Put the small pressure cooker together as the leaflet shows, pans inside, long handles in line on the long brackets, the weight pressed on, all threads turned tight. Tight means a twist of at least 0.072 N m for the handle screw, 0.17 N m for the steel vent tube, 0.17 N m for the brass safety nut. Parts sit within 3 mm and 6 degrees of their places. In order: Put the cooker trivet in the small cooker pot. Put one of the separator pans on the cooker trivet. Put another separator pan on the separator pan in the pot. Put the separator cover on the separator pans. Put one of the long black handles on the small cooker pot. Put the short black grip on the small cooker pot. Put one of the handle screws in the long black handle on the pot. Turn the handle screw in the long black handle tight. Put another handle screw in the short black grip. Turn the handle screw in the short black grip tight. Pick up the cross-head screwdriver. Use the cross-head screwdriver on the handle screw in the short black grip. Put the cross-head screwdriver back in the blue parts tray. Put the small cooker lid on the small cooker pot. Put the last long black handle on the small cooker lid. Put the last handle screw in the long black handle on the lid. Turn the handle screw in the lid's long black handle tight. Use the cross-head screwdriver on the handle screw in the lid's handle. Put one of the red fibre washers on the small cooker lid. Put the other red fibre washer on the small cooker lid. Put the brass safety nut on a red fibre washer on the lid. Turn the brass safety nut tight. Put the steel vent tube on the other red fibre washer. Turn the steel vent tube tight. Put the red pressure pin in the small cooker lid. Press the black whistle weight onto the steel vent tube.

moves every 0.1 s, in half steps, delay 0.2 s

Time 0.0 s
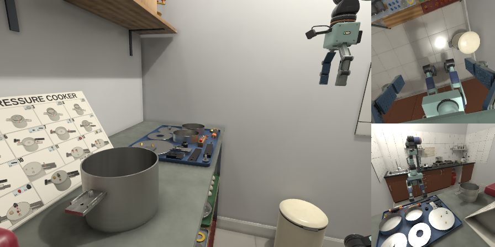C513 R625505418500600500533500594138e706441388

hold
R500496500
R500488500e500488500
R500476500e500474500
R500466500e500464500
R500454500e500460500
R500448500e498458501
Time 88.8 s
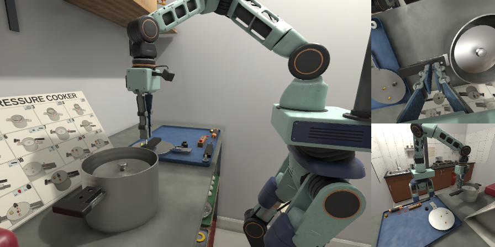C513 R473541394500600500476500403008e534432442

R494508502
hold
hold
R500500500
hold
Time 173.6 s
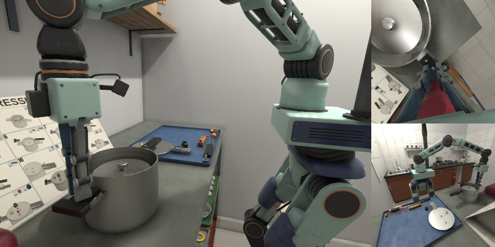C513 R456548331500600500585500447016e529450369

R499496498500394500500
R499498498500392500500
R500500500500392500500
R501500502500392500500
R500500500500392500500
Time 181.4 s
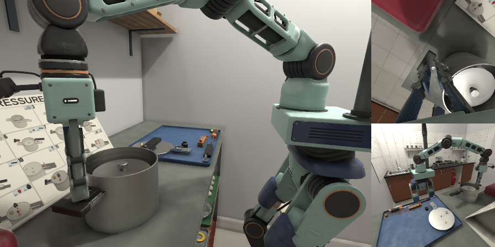C513 R455547330500600500445500583016e521452382

hold
R500500500500462500500
R500500500500422500500
R500502500500410500500
R500504500500410500500
R500504500500410500500
R500504500500416500484
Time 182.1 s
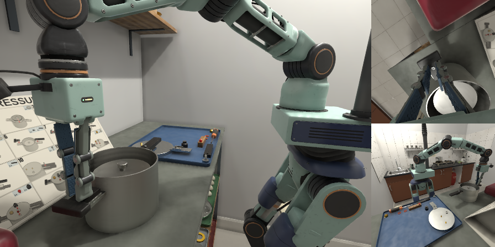C513 R455548330500600500406500534016e520453384

R500504500500446500500
R500502500500486500500
R500502500500532500500
R500502500500564500500
R500502500500578500500
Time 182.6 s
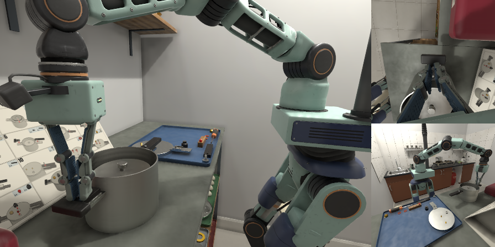C513 R455548330500600500401500512008e519454385

R500502500500582500500
R500502500502580499500
R500502500502580499500
R500502500500580500500
R500502500500574500500e505496497
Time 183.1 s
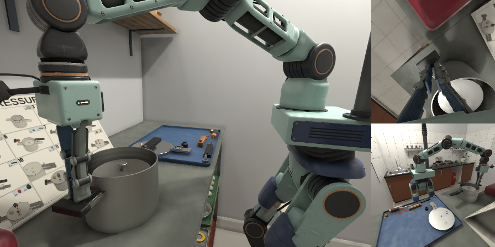C513 R455548330500600500431500572008e521453381

R500500500500546500500
hold
R500500500500502500500
hold
R500500500500500500510
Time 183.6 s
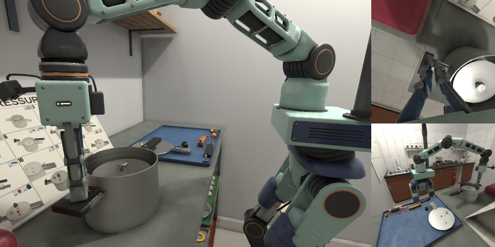C513 R455548330500600500461500592008e522452381

R500500500500500500508
hold
R500500500
hold
hold
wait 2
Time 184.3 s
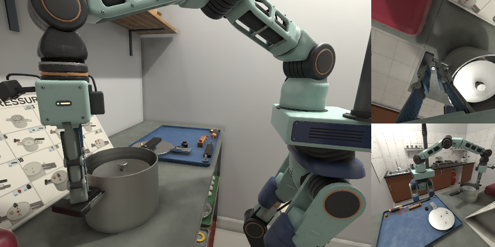C513 R456548330500600500461500592016e522452381

R500498500500458500500
R500498500500416500500
R498498501500402500500
R498500501500402500500
R500500500500402500500
R500500500500402500500
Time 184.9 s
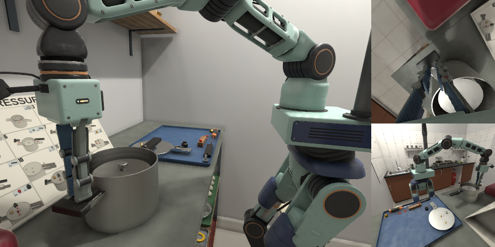C513 R455548330500600500411500546016e520453383

R500500500500402500500
R500502500500400500500
R500502500500400500500
R502502499500408500484
R500502500500444500500
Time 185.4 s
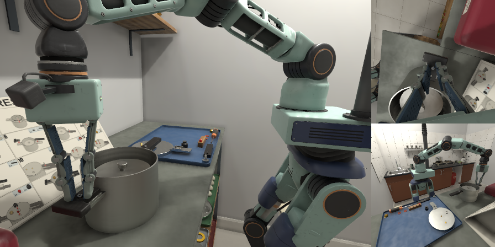C513 R455548330500600500411500455016e518456386

R500502500500480500500
hold
R498502501500508500500e497504507
R498502501500546500500
R498502501500584500500
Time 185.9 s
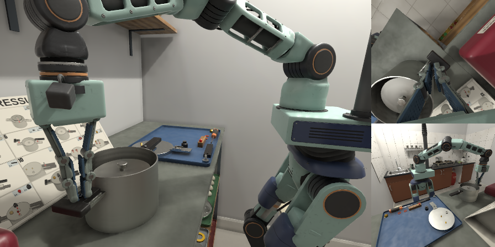C513 R456548330500600500423500436008e517457387

R500502500500602500500
R500502500500604500500
R500502500500604500500
R500502500502606499500
R500502500502604499500
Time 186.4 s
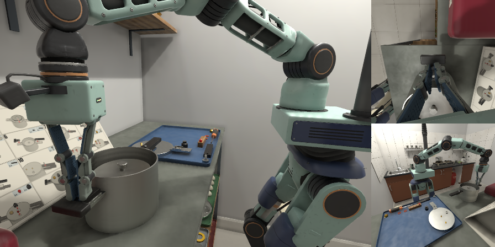C513 R455548330500600500405500530008e519454385

R500502500500606500500
R500502500501606502500
R500502500500604500500
R500502500500602500500
R500500500500602500500
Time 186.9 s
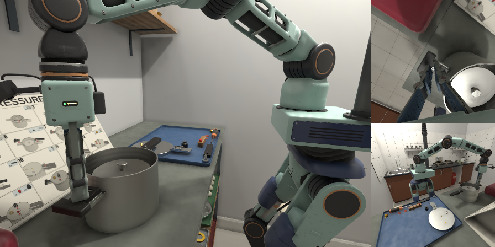C513 R455548330500600500473500596008e522452380

R500500500502606499500e506500488
R500500500502598499500
R500500500500560500500
R500500500500522500500
hold
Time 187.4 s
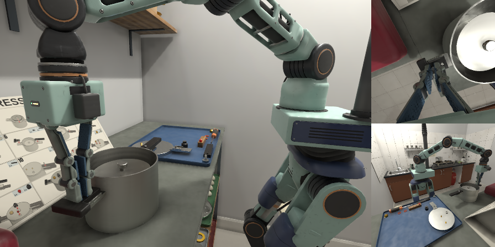C513 R455548330500600500547500588008e524451377

hold
R500500500500500500510
R500498500500500500508
hold
hold
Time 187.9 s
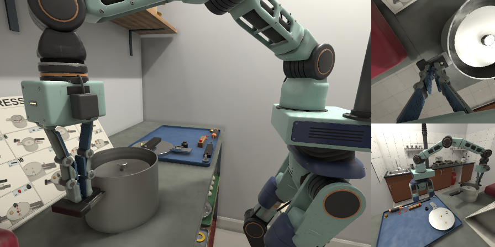C513 R455548330500600500548500588015e524451377

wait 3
R500490500
R502476503500498500515
R512462524499492503500
R523458547501486504500
R538470579502478506500
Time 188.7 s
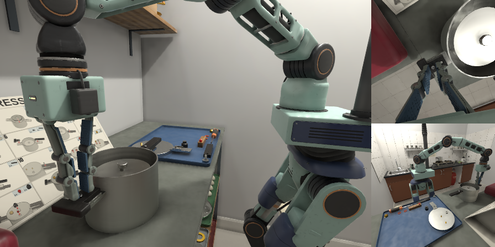C513 R456545331500600500547500588021e526446379

R546490602505472507500
R551498613506468508500
R555500615503468508500
R557498614503468508500
R556500612503468508500
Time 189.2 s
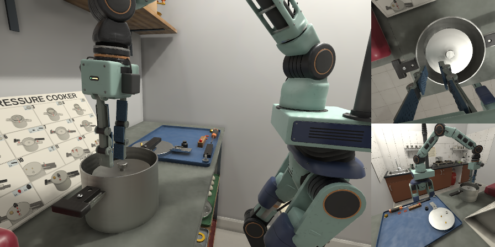C513 R468540356492600502524500597031e538423395

R554502613503468508500
R554502613500468507500
R556506612500468507500
R554512609500468507500
R552516610500468507500
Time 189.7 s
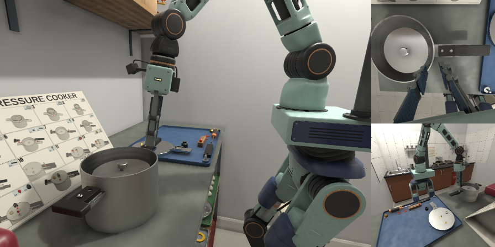C513 R483540387483598498493501600031e554409413

R553518612498468508500
R555518610497468507500
R553518612497468507500e540498575
R550518611497470507500e539504573
R551518608498470508500e543510582
